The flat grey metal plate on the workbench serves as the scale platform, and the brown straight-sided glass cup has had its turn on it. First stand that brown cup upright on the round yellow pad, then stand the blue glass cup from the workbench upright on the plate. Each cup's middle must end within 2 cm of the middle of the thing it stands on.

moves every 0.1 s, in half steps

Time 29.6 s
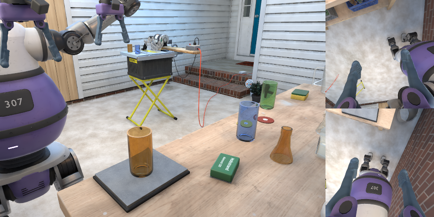C521 R421522386500600500423500436100e347479358 L454517463500600500423500436100e459478541

hold
L503500501
L508502502497498499500
L518504503494494499500
L531508504492490498500e503524517
L544514503487488499500e503534524
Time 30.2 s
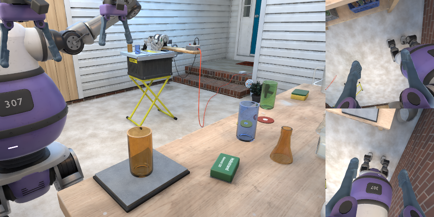C521 R421522386500600500423500436100e347479358 L459518463501600496426498432100e460482543

L554518504485486498500e507548526
L561524504483484499500e510562524
L567532501482482497500e513570520
L571542496482482497500e515578516
L568552488482482497500e519586507
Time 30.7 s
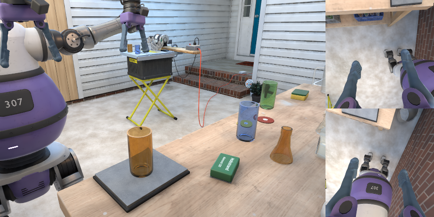C521 R420522386500600500423500436100e347479358 L476526464504598480438486423100e463500549

L566560477482486497500e525598494
L562566463482490497500e525600480
L551572446485492495500e528596466
L541572429487496494500e529594449
L528562409487502491500e532582430
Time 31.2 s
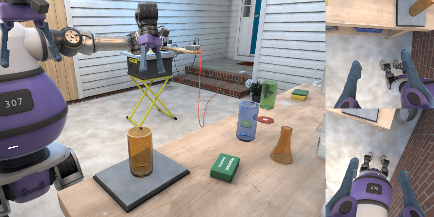C521 R421522386500600500423500436100e347479358 L492545451508593465444475421100e471527542

L515558396491506489500e530572420
L503548385492508484500e528558409
L490536379493512481500e525544404
L478522375492516479500e521530402
L470510377492516476500e515518401
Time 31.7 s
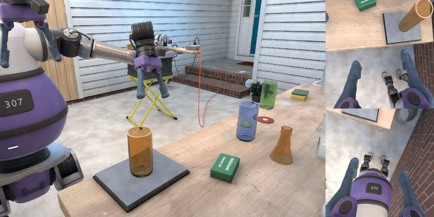C521 R421522386500600500423500436100e347479358 L491557419517589457433478429100e478542516

L465500385493516474500e510508404
L459492394493516474500e507498410
L459488405494516475500e504492420
L462484420494516475500e500488429
L465484437496512479500e499488446
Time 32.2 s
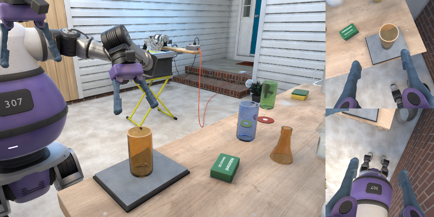C521 R421522386500600500423500436100e347479358 L481555391530581450419493441100e480541491

L473486453497510483500e499490461
L481490467497508488500e498492471
L488494481e500498488
Le500498496
L499500498499500498500
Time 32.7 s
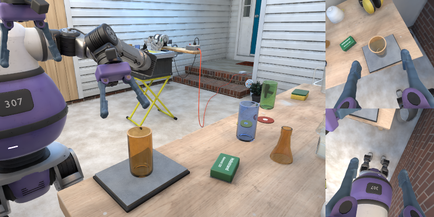C521 R421522386500600500423500436100e347479358 L476553383535577447416500446100e479539484

hold
hold
L506514491
L516530480
L521544470
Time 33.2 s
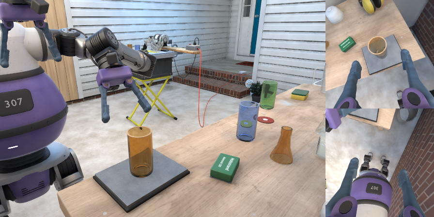C521 R420522386500600500423500436100e347479358 L478556381535577446416500446100e479540483

L524550463
L524552463
L522548467
L519540474
L515532479
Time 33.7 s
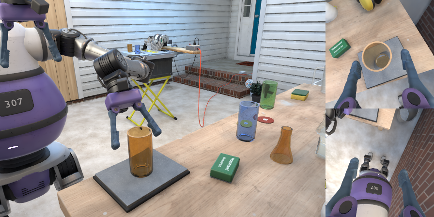C521 R421522386500600500423500436100e347479358 L484569372535577446416500446100e476545478

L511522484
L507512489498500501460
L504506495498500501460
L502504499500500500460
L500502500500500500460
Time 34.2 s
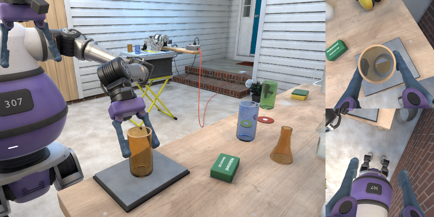C521 R421522386500600500423500436100e347479358 L486573369535577446416500446060e476546477

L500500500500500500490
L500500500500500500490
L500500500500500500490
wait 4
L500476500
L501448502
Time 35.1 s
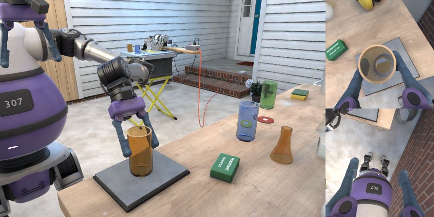C521 R421522386500600500423500436100e347479358 L486571369535577446416500446059e476545477

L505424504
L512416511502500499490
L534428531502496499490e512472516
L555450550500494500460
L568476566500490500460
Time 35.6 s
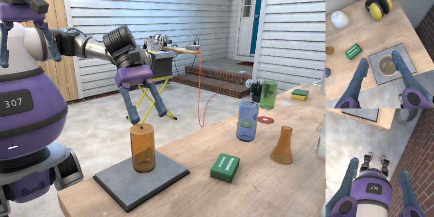C521 R420522386500600500423500436100e347479358 L493552376536577447417500444060e479537480

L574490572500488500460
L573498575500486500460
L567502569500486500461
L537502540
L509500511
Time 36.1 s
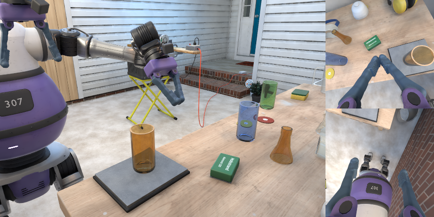C521 R421522387500600500423500436100e347479357 L510551393542576451424500435000e482535496

hold
L497500499500500500540
L485492498500502500540
L465486494500502500540
L440490491500504500540
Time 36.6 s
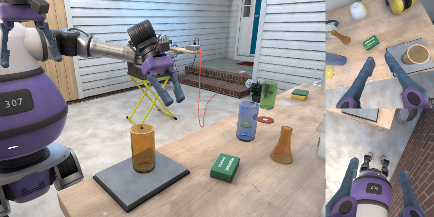C521 R421522386500600500423500436100e347479358 L506550393541576450423500436039e482535495

L422498488500506500540
L413504489500508500540
L413508489500508500532
L424508489501508502500
L438508487501506502500
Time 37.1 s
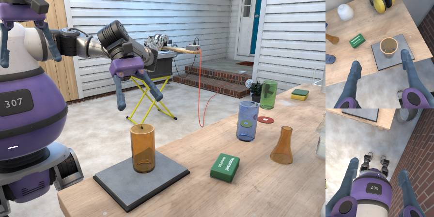C521 R420522386500600500423500436100e347479358 L484550390538576448419500441100e481536491

L459512488
L483518487500502500500
L495514492
hold
hold
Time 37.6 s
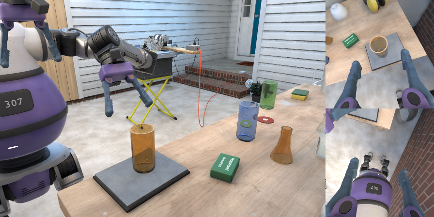C521 R421522386500600500423500436100e347479358 L478553387537576447418500443100e480538488

L505514490
L514530477
L520542468
L521550463
L520550464
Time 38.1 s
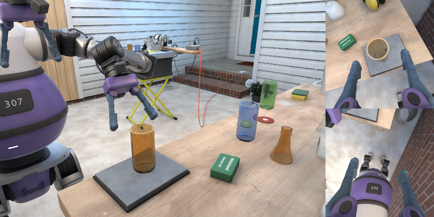C521 R421522386500600500423500436100e347479358 L482562380537577447418500443100e479541485

L517546468
L515540472
L514532477
L511522484
L505512490500500500460
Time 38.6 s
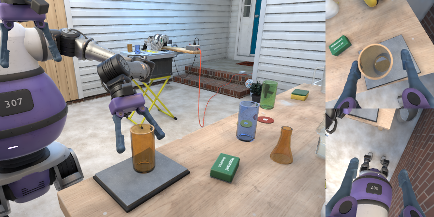C521 R421522386500600500423500436100e347479358 L486572373537577447418500443100e477544480

L501506494500500500460
L502504499500500500460
L500502500500500500460
L500500500500500500460
L500500500500500500490
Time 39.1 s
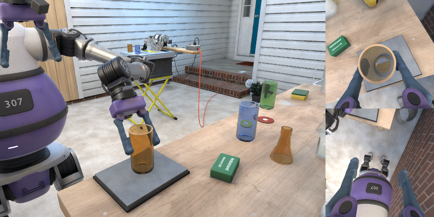C521 R421522386500600500423500436100e347479358 L487573372537577447418500443060e477545480

L500500500500500500490
L500500500500500500490
hold
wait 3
L500476500
L501448502e503486493
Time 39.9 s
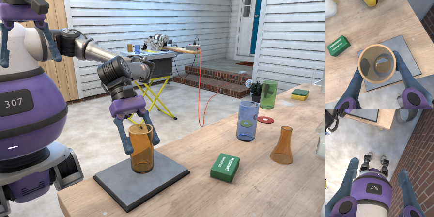C521 R421522386500600500423500436100e347479358 L487571372537577447418500443059e477544479

L505426504
L510416512
L531428530500498500500
L550448549500494500500
L564472564500490500500
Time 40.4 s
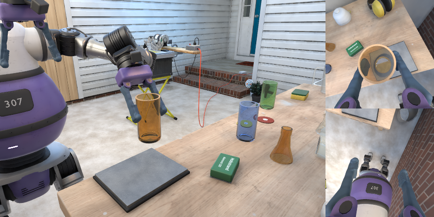C521 R420522386500600500423500436100e347479357 L493553379538577448419500441059e480536483

L572488573500488500500
L573498575500488500500
L573502575500486500500
L573504575502484499500
L573502575502484499500
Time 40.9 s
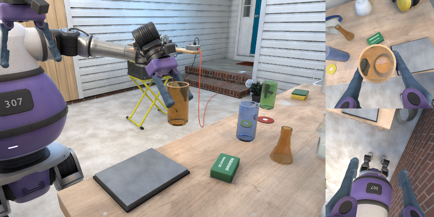C521 R421522386500600500423500436100e347479357 L514552400544577453427500431059e482534502

L573502575500482500500
L573502575500482500500
L574502572500482500500
L575502571500482500500
L579504569500484500500
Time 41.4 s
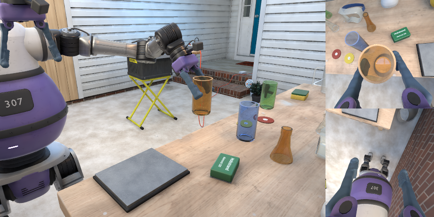C521 R421522386500600500423500436100e347479357 L534553421551577462440500420059e481531515

L580502568502484499500
L583502564501484497500
L585502560499484498500
L589504555500484500500
L589506548500486500500
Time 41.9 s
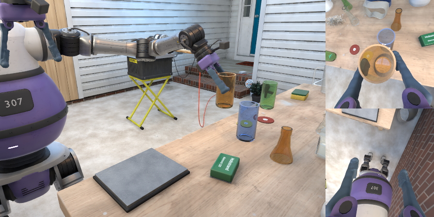C521 R421522386500600500423500436100e347479357 L558554438556577470453500412059e480530517

L590516538499488498500
L587528530501490497500
L567544519
L543554508
L521548503
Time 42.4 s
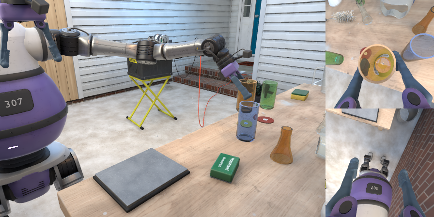C521 R421522386500600500423500436100e347479357 L579564446558577474459500409059e482531507

L507536500
L501520497500500500500
hold
hold
hold
hold
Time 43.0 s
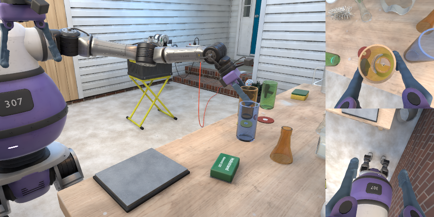C521 R421522386500600500423500436100e347479357 L580569446559577474459500409059e482533506

L498516501
L498532501
L500532500
L500522500
L500514500
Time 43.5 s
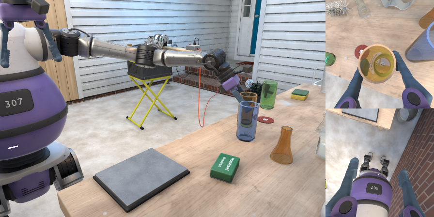C521 R421522386500600500423500436100e347479358 L580575446559577474459500409059e481535506

L500508500
L498504501
L498502501500500500531
L500502500
hold
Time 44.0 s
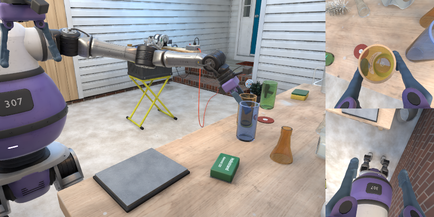C521 R420522386500600500423500436100e347479357 L579576446559576474459500409059e481536506

hold
hold
hold
hold
hold
L487484506
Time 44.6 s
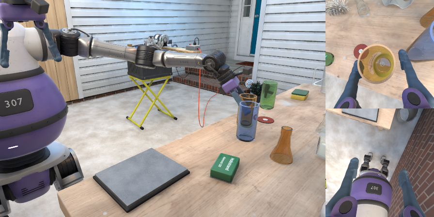C521 R421522386500600500423500436100e347479357 L580576446559577474459500409090e481536506

L472464513
L459444521
L448434523
L448436519
L452444507
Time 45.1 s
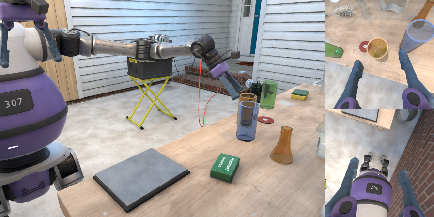C521 R420522386500600500423500436100e347479357 L568562451559576474459500409090e479530521

L459460481
L464474454
L463482431501502502500
L462486417e511514446
L465488423500502500500
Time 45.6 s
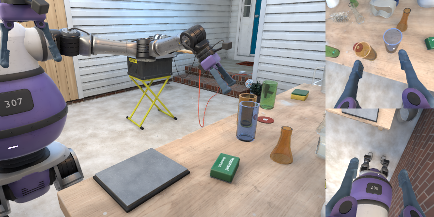C521 R421522386500600500423500436100e347479358 L557554437558577474458500409090e481530516

L473492434
L488502455
L502510473
L503510486
hold
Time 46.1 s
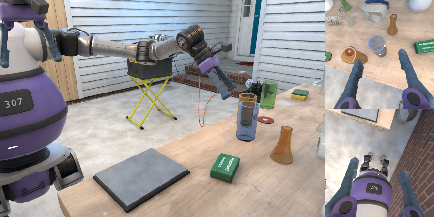C521 R421522386500600500423500436100e347479357 L554554426558577473458500409090e482532507

hold
hold
L514514496
L527530490
L535544485
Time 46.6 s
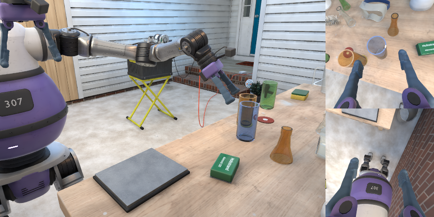C521 R420522386500600500423500436100e347479357 L558559424558577473458500409090e482533505

L541550483
L541550483
L537546484
L532538487
L526530488
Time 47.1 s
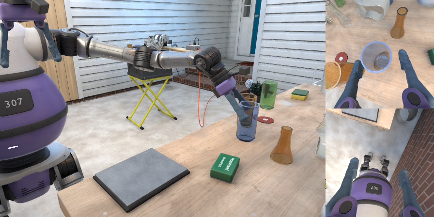C521 R421522386500600500423500436100e347479358 L569572420558577473458500409090e481536494

L518520491
L513512494499500498460
L508506497500500500460
L502504499500500500460
L500502500500500500460
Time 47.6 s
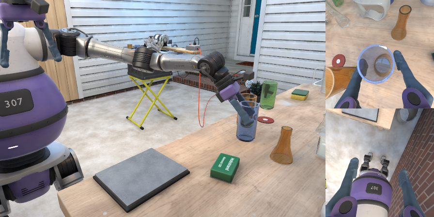C521 R420522386500600500423500436100e347479358 L571574419558577473458500409060e481536489

L500500500500500500460
L500500500500500500490
L500500500500500500490
L500500500500500500490
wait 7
L500476500
L499450498
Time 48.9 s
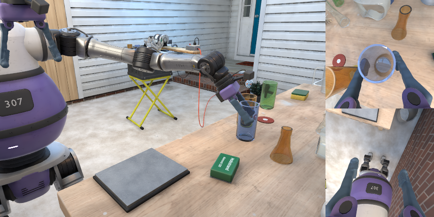C521 R421522386500600500423500436100e347479358 L571573419558577473458501409059e481536489

L495424496
L487414494
L465426482500504500500
L442448468500510500500
L425472455500514500500
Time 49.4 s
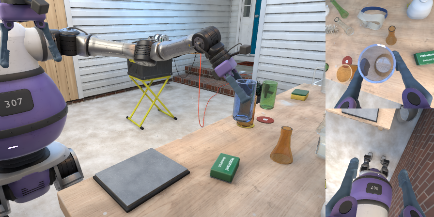C521 R421522386500600500423500436100e347479358 L563554415557577471454500411059e482529491

L414490450500516500500e497518511
L409500449500518500500
L408504447498520501500
L408504447499520503500
L407504445501522502500
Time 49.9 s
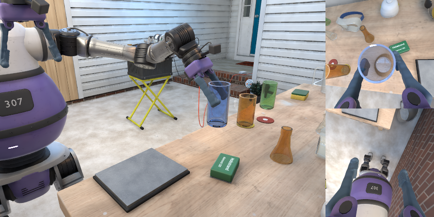C521 R421522386500600500423500436100e347479358 L539553400552577461440500420059e482533493

L408504444500522500500
L408504447500522500500
L409502449500522500500
L409502449501522502500
L409504449501520502500
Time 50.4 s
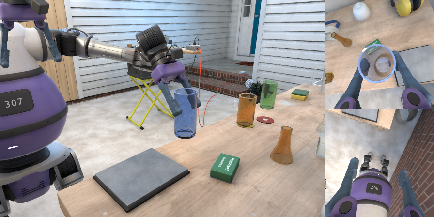C521 R421522386500600500423500436100e347479358 L513554386543577452425501434059e481535488

L408502447498518501500
L409504449498516501500e489514460
L412510451500514500500e487516456
L428524458500508500500
L445534469500504500500
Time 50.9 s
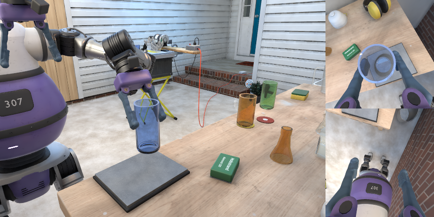C521 R420522386500600500423500436100e347479358 L489557372536577446416500445059e478539477

L469534484
L487528494
L496516498
L500506500
hold
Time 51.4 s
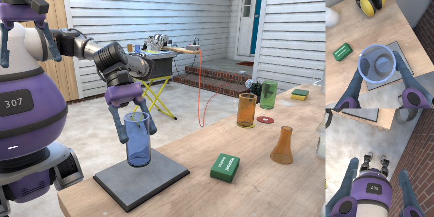C521 R421522386500600500423500436100e347479358 L485563369535577446416500446059e477542475

hold
L500516500
L500532500
L500530500
L501522502
